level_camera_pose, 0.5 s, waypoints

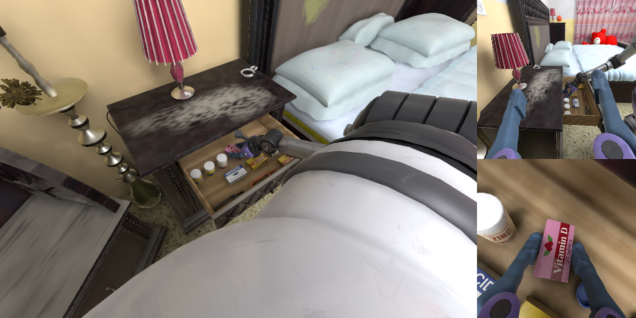R -11 624 501, -60 71 37, 52 -1 86, 45. L -411 190 230, 76 7 64, 64 -23 -73, 100. Camera 648, 0 81 59, 100 0 0
R497656375440571537552499586045 L397547308576507564564477427100

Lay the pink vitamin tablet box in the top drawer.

R497656375440571537552499586061
